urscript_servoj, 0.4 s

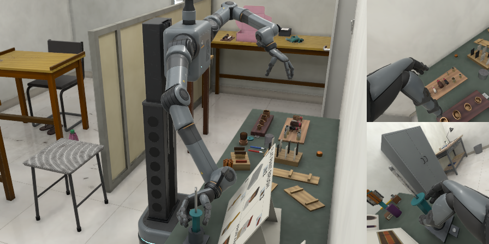R joints 12 67 -62 53 21 -77 -142, 305 -832 80, 25 -91 -34, -96 -27 1, 43, tips 17 17 123, 26 76 124, 6 77 124, -13 40 67. L joints 60 100 -63 126 -99 43 -137, 472 192 284, -3 -16 -99, -98 18 0, 96, tips 17 13 122, 29 -106 123, 6 -107 125, -18 -107 121. Torso joints 720. Base. Camera 583 -1856 885, -27 88 -39, 96 29 -1
servoj([0.2117, 1.1775, -1.0766, 0.9220, 0.3605, -1.3441, -2.4849]) # right
rq_move(140) # right
set_thumb([0.017, 0.017, 0.123]) # right
set_index([0.026, 0.076, 0.124]) # right
set_middle([0.006, 0.077, 0.124]) # right
set_ring([-0.013, 0.040, 0.067]) # right
servoj([1.0438, 1.7506, -1.1047, 2.2067, -1.7295, 0.7441, -2.3902]) # left
rq_move(0) # left
set_thumb([0.017, 0.013, 0.122]) # left
set_index([0.029, -0.106, 0.123]) # left
set_middle([0.006, -0.107, 0.125]) # left
set_ring([-0.018, -0.107, 0.121]) # left
set_torso([0.720])
set_base([0.000, 0.000, 0.0000])

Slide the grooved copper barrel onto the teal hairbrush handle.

servoj([0.1214, 1.2950, -1.0231, 1.1945, 0.3701, -1.4748, -2.4221]) # right
rq_move(108) # right
set_thumb([0.017, 0.011, 0.123]) # right
set_index([0.027, 0.082, 0.124]) # right
set_middle([0.006, 0.083, 0.124]) # right
set_ring([-0.013, 0.040, 0.066]) # right
servoj([1.0432, 1.7521, -1.1049, 2.2071, -1.7286, 0.7427, -2.3912]) # left
set_base([0.000, 0.000, 0.0002])
